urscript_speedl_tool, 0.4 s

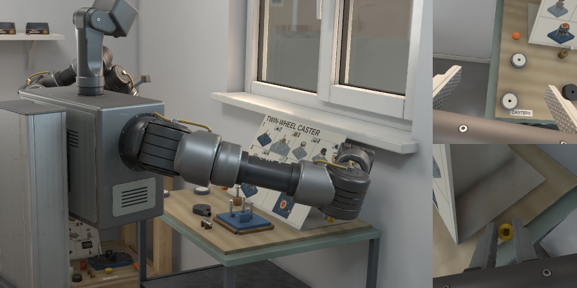R 337 567 1728, -1 72 69, 100 -1 3, 21. L -191 389 2091, 62 74 25, 38 0 -93, 110. Base. Camera 631, 0 21 98, 100 -2 0

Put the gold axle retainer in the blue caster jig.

speedl(in_tool([0.040, -0.204, -0.068, 0.46, 0.01, -0.49]), a=5) # right
rq_move(233) # right
speedl(in_tool([0.000, 0.000, 0.000, 0.00, 0.00, 0.00]), a=5) # left
rq_move(0) # left
set_base([0.000, 0.000, 0.000])
